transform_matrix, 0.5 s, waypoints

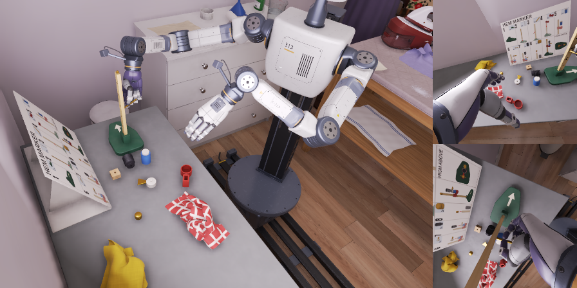R 624 -438 187, 65 62 -44, -19 -42 -88, 0, tips 18 36 106, 19 52 108, 6 44 64, -10 42 57, -22 41 52. L 595 -139 247, -6 -33 -94, -99 16 0, 96, tips 15 12 123, 21 -106 124, 4 -106 125, -13 -107 122, -28 -104 102. Base. Camera 1312 289 991, -64 -32 -70, -53 84 10
right matrix: 0.738 -0.195 0.646 0.624 -0.657 -0.424 0.623 -0.438 0.153 -0.884 -0.441 0.187; gripper: 0.000; thumb: 0.018 0.036 0.106; index: 0.019 0.052 0.108; middle: 0.006 0.044 0.064; ring: -0.010 0.042 0.057; little: -0.022 0.041 0.052
left matrix: -0.150 -0.987 -0.056 0.595 -0.929 0.160 -0.334 -0.139 0.339 0.002 -0.941 0.247; gripper: 0.096; thumb: 0.015 0.012 0.123; index: 0.021 -0.106 0.124; middle: 0.004 -0.106 0.125; ring: -0.013 -0.107 0.122; little: -0.028 -0.104 0.102
base: 0.000 0.000 0.000

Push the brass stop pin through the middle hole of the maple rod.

right matrix: 0.575 -0.183 0.798 0.625 -0.794 -0.363 0.488 -0.435 0.200 -0.914 -0.353 0.186; thumb: 0.018 0.040 0.104; index: 0.020 0.048 0.105; middle: 0.006 0.045 0.065; ring: -0.011 0.042 0.057; little: -0.021 0.041 0.052
left matrix: -0.150 -0.987 -0.056 0.595 -0.929 0.160 -0.334 -0.138 0.339 0.002 -0.941 0.247
